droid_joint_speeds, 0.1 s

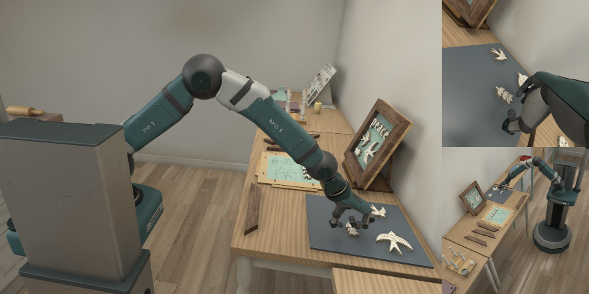R joints 83 40 92 11 0, 151 -641 896, 0 1 -100, 12 -99 -1, 20, tips 16 22 106, 17 71 107, 6 44 74. Torso joints 598. Base. Camera -510 -396 1432, 89 16 -42, 18 -98 1

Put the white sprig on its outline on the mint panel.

[-0.02, 0.14, -0.26, 0.12, 0.01, 0.79, 0.000, 0.000, 0.000, 0.000, 0.000, 0.000, 0.000, 0.000, 0.000, 0.000, 0.000, 0.000, 0.00]
